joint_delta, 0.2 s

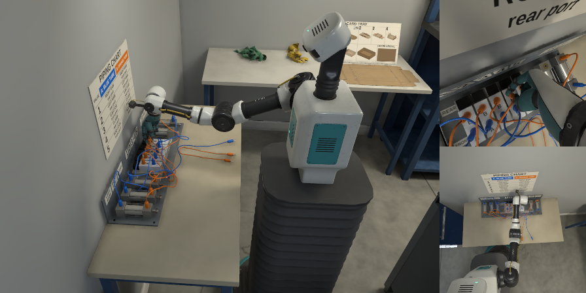R joints 56 9 45 7 -88 53, 638 -300 938, -12 52 -85, 53 -69 -50, 0, tips 4 52 117, 25 51 123, 7 45 62, -11 43 56, -22 41 51. Torso joints 399. Base. Camera 283 906 1864, 2 -79 -61, -100 -4 2

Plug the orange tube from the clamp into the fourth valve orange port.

R504500493500501499501t514508497i495486491m500500501r500500500l501499501 B500500500
